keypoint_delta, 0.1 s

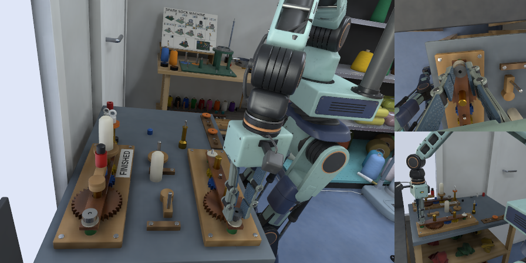R 135 364 400, 0 100 0, -95 0 -31, 25. Base. Camera 447, 7 46 89, 99 -15 0

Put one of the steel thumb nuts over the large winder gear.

R500505500489500496511500504
